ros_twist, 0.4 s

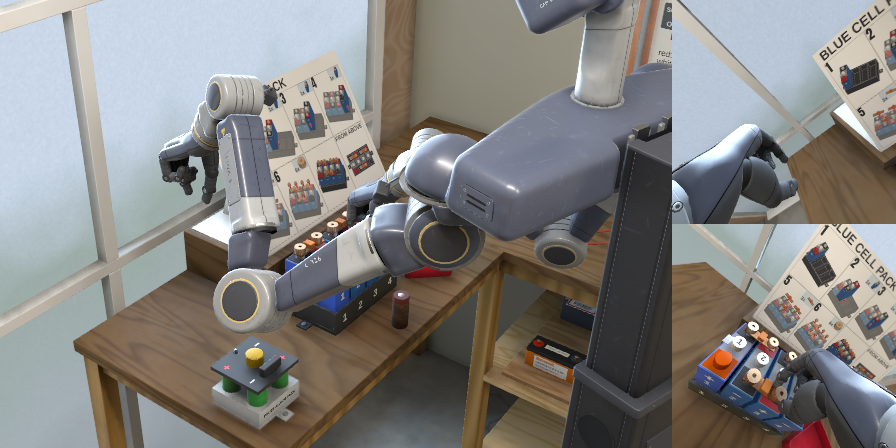R 491 13 146, 0 0 -100, 96 28 0, 1, tips 5 36 124, 26 58 125, 7 45 70, -10 42 62, -21 41 56. L 547 334 324, 0 0 -100, -97 -26 0, 14, tips 15 -26 125, 15 -67 125, 6 -44 74, -10 -40 66, -22 -39 59. Base. Camera -666 954 1085, 68 -51 -52, -60 -80 1

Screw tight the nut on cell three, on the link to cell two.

right_twist: {linear: {x: 0.000, y: 0.000, z: 0.000}, angular: {x: 0.00, y: 0.00, z: 0.00}}
right_gripper: {position: 0.000}
right_thumb: {thumb_x: 0.007, thumb_y: 0.002, thumb_z: -0.007}
right_index: {index_x: -0.012, index_y: 0.001, index_z: -0.004}
right_middle: {middle_x: 0.000, middle_y: 0.000, middle_z: 0.000}
right_ring: {ring_x: 0.000, ring_y: 0.000, ring_z: 0.000}
right_little: {little_x: 0.000, little_y: 0.000, little_z: 0.000}
left_twist: {linear: {x: 0.000, y: 0.000, z: 0.000}, angular: {x: 0.00, y: 0.00, z: 0.00}}
left_gripper: {position: 0.014}
left_thumb: {thumb_x: 0.000, thumb_y: 0.000, thumb_z: 0.000}
left_index: {index_x: 0.000, index_y: 0.000, index_z: 0.000}
left_middle: {middle_x: 0.000, middle_y: 0.000, middle_z: 0.000}
left_ring: {ring_x: 0.000, ring_y: 0.000, ring_z: 0.000}
left_little: {little_x: 0.000, little_y: 0.000, little_z: 0.000}
cmd_vel: {linear: {x: 0.000, y: 0.000}, angular: {z: 0.000}}
